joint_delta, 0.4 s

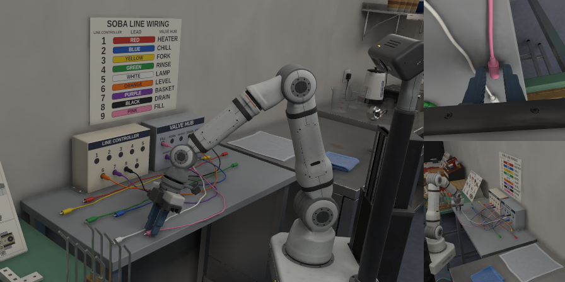R joints -8 13 121 26 28 -51, 547 114 21, 33 25 -91, -61 79 0, 23. Torso joints 370. Base. Camera 436 1271 681, -3 -95 -32, -100 0 9

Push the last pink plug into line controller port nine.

R500506504508491490500 B500500500
